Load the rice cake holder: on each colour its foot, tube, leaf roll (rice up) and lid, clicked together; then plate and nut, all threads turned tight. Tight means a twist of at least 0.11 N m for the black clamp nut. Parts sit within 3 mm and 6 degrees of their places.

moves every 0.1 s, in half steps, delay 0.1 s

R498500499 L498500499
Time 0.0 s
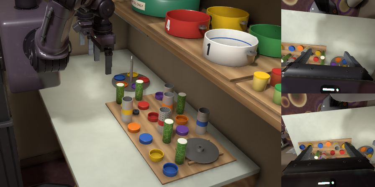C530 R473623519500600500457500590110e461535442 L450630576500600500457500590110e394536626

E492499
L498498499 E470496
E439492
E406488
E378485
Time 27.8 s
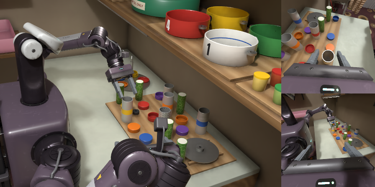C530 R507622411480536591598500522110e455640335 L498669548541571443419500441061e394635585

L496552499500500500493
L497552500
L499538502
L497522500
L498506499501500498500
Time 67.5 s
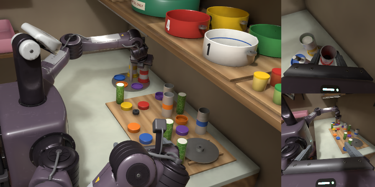C530 R507622410480536591598499522110e455641335 L516679648518568571597499476047e433629581

L497506500493502502510
L497500500
hold
L497500498497500500500
hold
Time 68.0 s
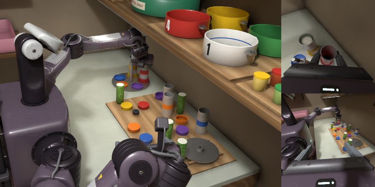C530 R508622411480536591598500522110e455640335 L517679648517570569597500476051e433629581

hold
hold
hold
hold
L497490500
L498476499
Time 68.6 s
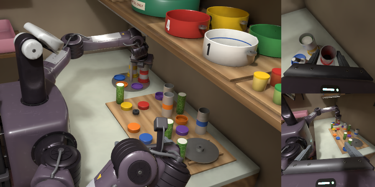C530 R507622411480536591598500522110e455640335 L517679648517571569597500476057e433628581

L498452499
L497436498500500500495
L499442494500502500500
L501462486501506498500
L506482466503514500500
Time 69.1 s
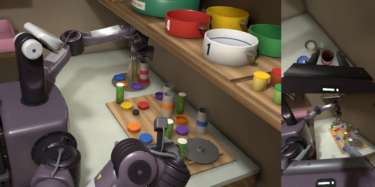C530 R507622411480536591598500522110e455640335 L517667648518571568597500475057e434624579

L509494442506522499500
L515498411507534498500
L521498383506544495500e441506518
L525498368508550493500e441510515
L527498359508554493500e449512511
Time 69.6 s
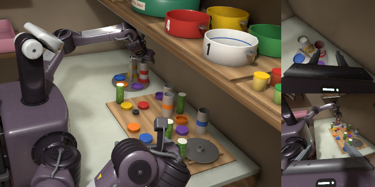C530 R507622411479536591598500522110e455640335 L521665628537567565587500451052e422624583

L528498355508556493500e458514508
L529498351506556492500e467514507
L529498351504556491500e475516506
L526498351504556491500e482512504
L524500350503556490500e488512503
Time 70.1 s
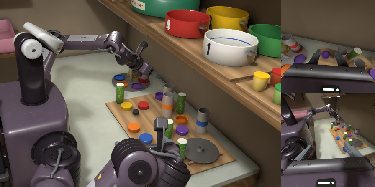C530 R507622411479536591598500522110e455640335 L529664589569558542552500414052e411628585

L525498348501556488500e498512503
L524498347501558488500e509510502
L521496347501558488500e518502499
L520496349498556489500
L519498353497554490500
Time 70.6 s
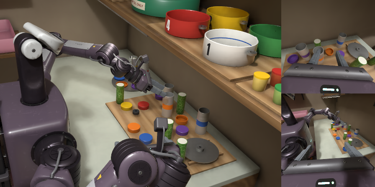C530 R507622411479536591598500522110e455640335 L536664548587550502502501400052e411630585

L514498370497548490500
L510496392497542490500
L507498425498530493500e532500494
L504502455498518496500
L500518480
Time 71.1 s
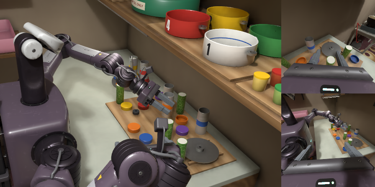C530 R508622411480536591598500522110e455640335 L540664516584543466462501407052e421631584

L499534494
L499532502
L498524503
L496512502
L497504500
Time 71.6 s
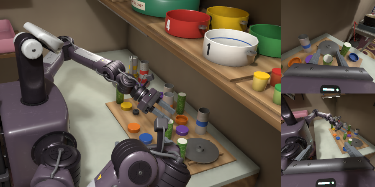C530 R508622411480536591598500522110e455640335 L541670513583542463459501409052e423633585

hold
hold
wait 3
L498496503
hold
hold
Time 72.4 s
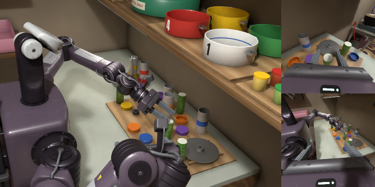C530 R508622411480536591598500522110e455640335 L541671513583542463459501409052e423634585

hold
L496512499
L496524499500500500493
L494524501
L496518502
L497510500
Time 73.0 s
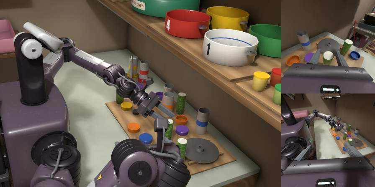C530 R508622411480536591598500522110e455640335 L540675513583543464460501409052e423635585

hold
hold
L497498500498500499490
hold
L497500500
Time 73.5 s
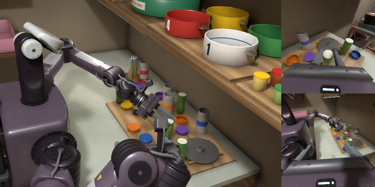C530 R508622411480536591598500522110e455640335 L540676513583542463459500409037e423636585

hold
hold
hold
L499492502
L498480503
L499452502e497478498
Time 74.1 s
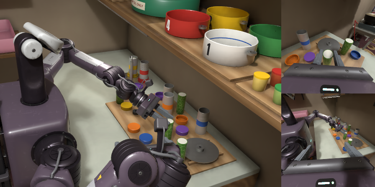C530 R508622411480536591598500522110e455640335 L540675513583542463459500409035e423636585

L497456500e498476496
hold
hold
hold
hold
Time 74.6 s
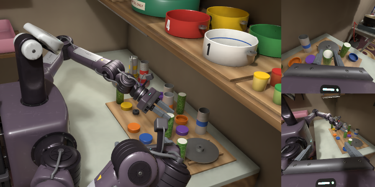C530 R508622411480536591598500522110e455641335 L540669513583542463459500409035e422633584

L497490500
L497476500
L497446500
L496418502
L497402500
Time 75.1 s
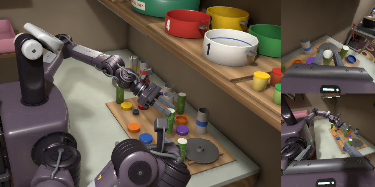C530 R508622411479536591598500522110e455641335 L540661513583542463459500409035e422631584

L499402502e500462490
L503426512500496500500e500466490
L508454529500492500500
L519480557500484500500
L532494587500474500500
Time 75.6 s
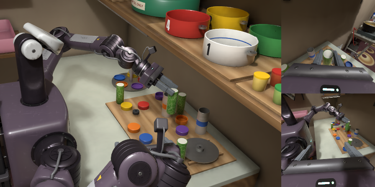C530 R507622411480536591598500522110e455640335 L542642518584542467463500407035e421622582

L537500619500464500500
L537498639500456500500
L530498649500452500500e494498501
L520498649501452498500e498496499
L510498648501452498500e498498499
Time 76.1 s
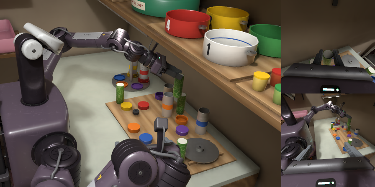C530 R508622411480536591598500522110e455641335 L551642553591542500500500400035e420623582

L498498647500452500500e498496499
L487498646500452500500
L478498641500452500500
L468500641500452500500
L456498640501452498500e497500500
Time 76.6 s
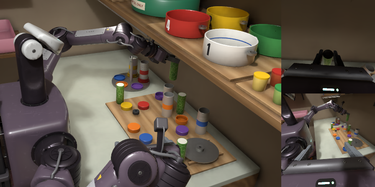C530 R507622411480536591598500522110e455641335 L549642592581543540544500410035e420623582

L444498639501452498500e496496499
L435496634500452500500e498496499
L423498630500452500500e497500500
L417498625500454500500e496502502
L418498611500460500500e496502502
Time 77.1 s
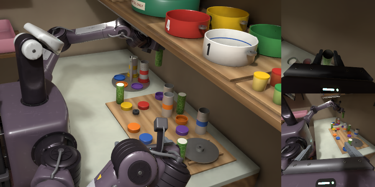C530 R507622411480536591598500522110e455641335 L531642630556542571579500438035e418623583

L426498590500466500500e499502502
L445502562501476498500e499502502
L466506534503486500500
L483514515502492501500
L495518504
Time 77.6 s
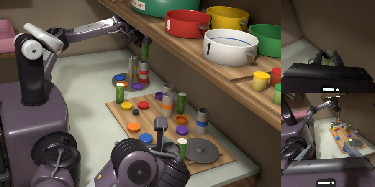C530 R507622411480536591598500522110e455641335 L517643648538542583591500458035e416623583

L498512499
hold
hold
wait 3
L500496497
hold
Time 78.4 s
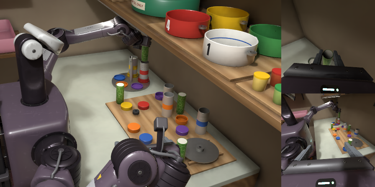C530 R507622411480536591598500522110e455641335 L517646648537542583591500459035e416624583

hold
hold
L497504498
L497512498
L497522500
L497530500
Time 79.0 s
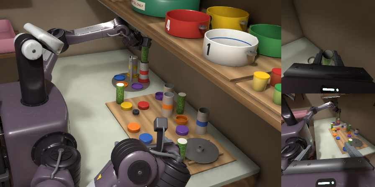C530 R507622411480536591598500522110e455641335 L517648648537542583591500459035e416625584

L497544500
L498554499
L498560499
L497560500
L498550499
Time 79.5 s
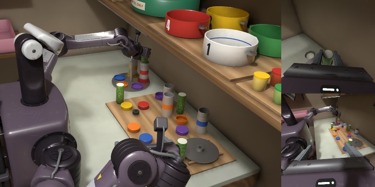C530 R507622411480536591598500522110e455641335 L517662648537542583591500459035e414629585

L497536498
L497524498
L498514499
L498506499
hold
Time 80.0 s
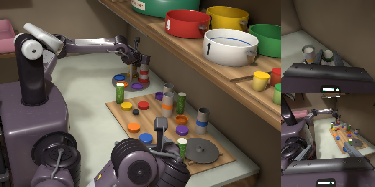C530 R507622411480536591598500522110e455641335 L517670648537542583591500459035e414632586

hold
hold
L498496499498500499513
hold
hold
hold
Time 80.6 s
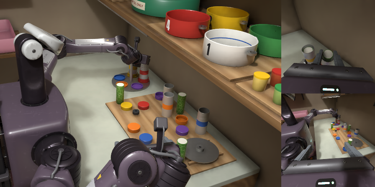C530 R507622411480536591598500522110e455641335 L517670648537543582591500459039e414632586

hold
hold
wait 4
L497500500
hold
hold
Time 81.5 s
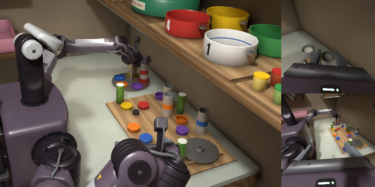C530 R507622411480536591598500522110e455641335 L517670648537543582591500459048e414632586

hold
L501490496500502500500
L507478490499508502500
L519456475492518504500
L529444459487530507521e496474495
L536454440482548514500
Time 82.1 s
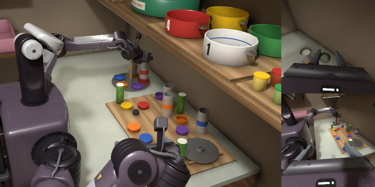C530 R507622411480536591598500522110e455641335 L520664644544547577587500450048e413631585

L534478426477562520500
L524500420475570526500
L515518418479574531500
L512546416483576535500
L513570417488574536500
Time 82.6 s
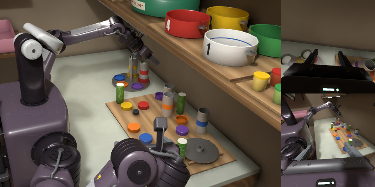C530 R507622411480536591598500522110e455641335 L527662624563571530542501409069e412627584

L522592419492570534500
L531602420496566532500e595494477
L535594434499554527500e600494468
L533576450503540520500
L521546469502524511500
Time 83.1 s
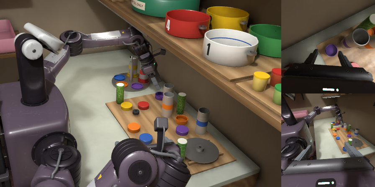C530 R508622411480536591598500522110e455641335 L536687604545589493483500401069e432625580

L511522486501510506500
L501506496
L498502499
hold
hold
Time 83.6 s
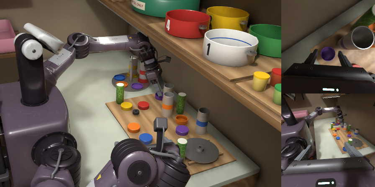C530 R507622411480536591598500522110e455641335 L538692601541591490476500403069e441626577

L497512500
L496524499500500500493
L496524499
L497516500
L498508499
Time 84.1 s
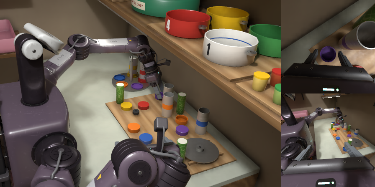C530 R507622411480536591598500522110e455641335 L538697601541591490476500403069e440628577

hold
hold
L497500500500500500482
hold
hold
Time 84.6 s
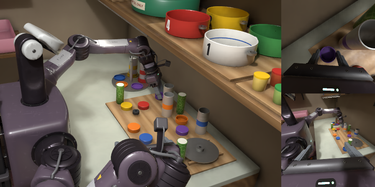C530 R507622411480536591598500522110e455641335 L538697601541591490476500403054e440628577

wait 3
L493496502500498500500
L488488509500492500500
L475472523500480497500
L460458540501466498500
L439458557500450500500
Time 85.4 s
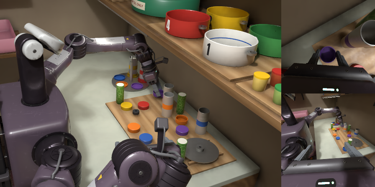C530 R508622411479536591598500522110e455641335 L534694604542591495487500401054e437628579

L425464571500438500500
L419480579500432500500
L420494575500432500500
L433514562500444500500
L449526547500458500500
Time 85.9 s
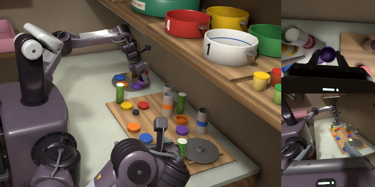C530 R507622411480536591598500522110e455641335 L514688623538590519544500410054e420628584

L469528527500474500500
L486520512500488500500
L495508504
L497502500
hold
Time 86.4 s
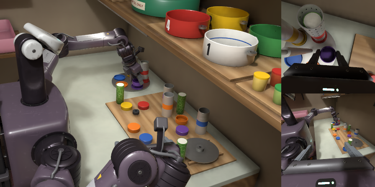C530 R507622411480536591598500522110e455641335 L509694629535591525558500419054e416631585

hold
L498504499
L498510499
L498514499
L498514499
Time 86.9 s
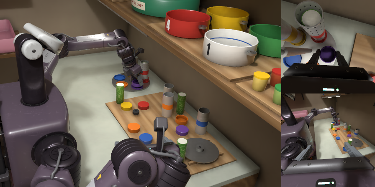C530 R507622411480536591598500522110e455641335 L509695629535591525558500419054e416631585

L498510499
L498504499
hold
hold
L498500499500500500511
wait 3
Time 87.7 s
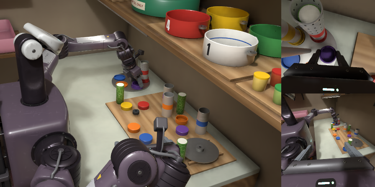C530 R507622411480536591598500522110e455641335 L509697629535590525558500419054e416632585

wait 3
L497498500
hold
hold
L498498499
L498494499
L498486499
L498466499
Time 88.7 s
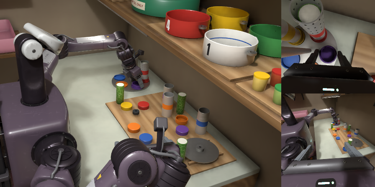C530 R507622411480536591598500522110e455641335 L509697629535591525558500419065e416632585

L498438499e510470493
L502414494501502498496
L509400484501504498500
L524404468504510495500
L543420447507518490500e508468489
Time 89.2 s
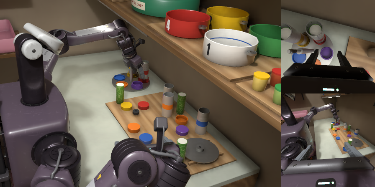C530 R507622411480536591598500522110e455641335 L510679627536590525557500418061e417625584

L558444424508524486500e502474491
L573470405509530482500e501490496
L583488395509534479500e506508502
L585496392508536476500
L579496397505534476500
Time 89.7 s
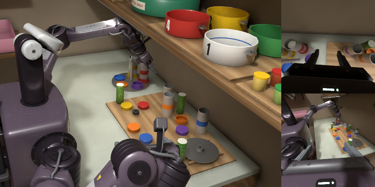C530 R507622411480536591598500522110e455641335 L528666606553582521535500407061e418621582

L566496410503530480500
L551496430502524484500
L531502456500516490500
L515508477499508494500
L504516491
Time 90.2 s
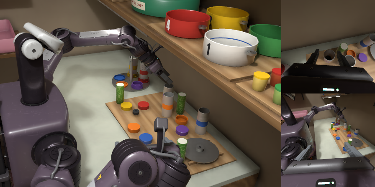C530 R508622411479536591598500522110e455640335 L545666585569572508512500401061e422624582

L498514499
hold
hold
hold
L499526502
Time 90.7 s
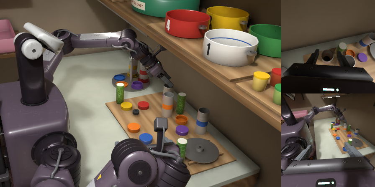C530 R507622411480536591598500522110e455640335 L545669583570571507510500401061e422625583

L499552502501500498493
L498554503
L497538500
L497520500
hold
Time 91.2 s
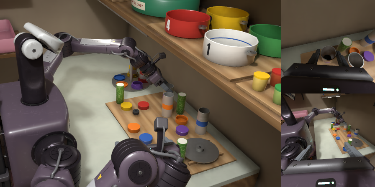C530 R508622411480536591598500522110e455640335 L545679584570571508510500401054e422629584

hold
L498500499500500500481
hold
hold
hold
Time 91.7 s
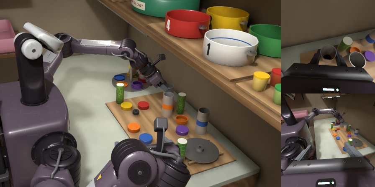C530 R507622411480536591598500522110e455640335 L545680584570571508511501401046e422630584

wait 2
L495496504
L490488510499496502500
L478470526500486500500
L465454546501474498500e477484500
L445446569498462499500e467482500
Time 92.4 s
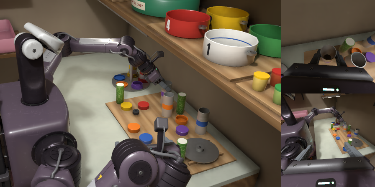C530 R508622411479536591598500522110e455640335 L542676588570571513518501402046e420629584

L429446589500452500500e464486500
L417460605500444500500e469494501
L413476610500440500500e472496501
L414492606500442500500
L420500595502448501500
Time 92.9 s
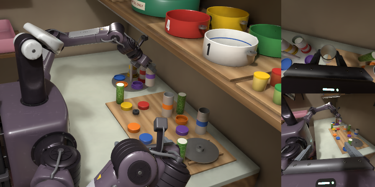C530 R507622411480536591598500522110e455641335 L522666613556570543562499421046e410626584

L435508576502458501500
L453512555500468500500
L473512532500480500500
L486508515
L495502504500498500500
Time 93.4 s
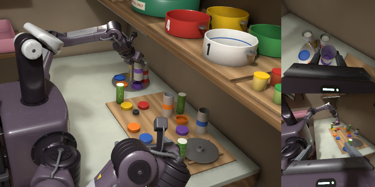C530 R507622411480536591598500522110e455640335 L509669629540571558582500443046e408628585

L497500500
hold
hold
L498510499
L500520500
L499524502
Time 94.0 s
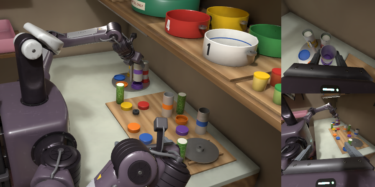C530 R507622411480536591598500522110e455640335 L508671629540571558583500444046e407628585

L497522500
L498524499
L498526499
L498524499
L498518499
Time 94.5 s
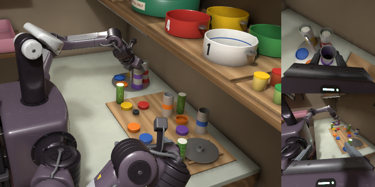C530 R507622411480536591598500522110e455640335 L509678630540571558583500444046e407631586

L498514499
L498516499
L499522502
L499528502e503498500
hold
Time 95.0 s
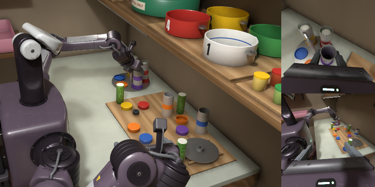C530 R507622411480536591598500522110e455640335 L508679629540570559583500444046e407632586

hold
hold
L498532503496500502500
L498534503
L498536503
L499538504
